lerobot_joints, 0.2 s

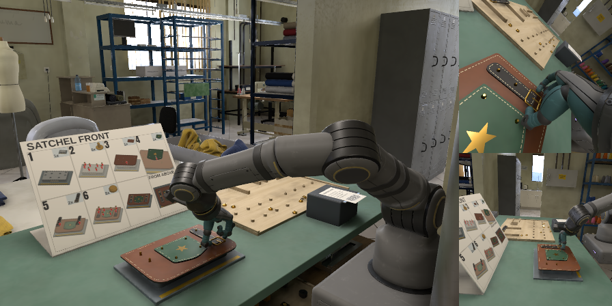R joints -87 53 -61 86 11 80 121, 406 236 38, 11 1 -99, 0 -100 -1, 23, tips 13 14 91, 14 63 92, 5 37 54. Torso joints 505. Base. Camera -171 746 450, 70 -67 -24, -69 -72 -1
{"j1.pos": -87.4, "j2.pos": 53.0, "j3.pos": -60.7, "j4.pos": 85.9, "j5.pos": 11.2, "j6.pos": 80.4, "j7.pos": 121.4, "grip.pos": 29, "thumb_x.pos": 12.9, "thumb_y.pos": 13.9, "thumb_z.pos": 91.2, "index_x.pos": 13.7, "index_y.pos": 62.8, "index_z.pos": 91.9, "middle_x.pos": 5.2, "middle_y.pos": 37.0, "middle_z.pos": 54.4, "t1.pos": 505.4, "forward.pos": 0.0, "left.pos": 0.0, "turn_left.pos": 0.0}

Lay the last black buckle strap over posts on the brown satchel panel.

{"j1.pos": -87.4, "j2.pos": 52.7, "j3.pos": -60.8, "j4.pos": 85.7, "j5.pos": 11.0, "j6.pos": 80.7, "j7.pos": 121.3, "grip.pos": 28, "thumb_x.pos": 13.6, "thumb_y.pos": 15.6, "thumb_z.pos": 90.2, "index_x.pos": 13.8, "index_y.pos": 63.2, "index_z.pos": 91.9, "middle_x.pos": 5.2, "middle_y.pos": 37.7, "middle_z.pos": 58.7, "t1.pos": 505.5, "forward.pos": 0.0, "left.pos": 0.1, "turn_left.pos": 0.0}
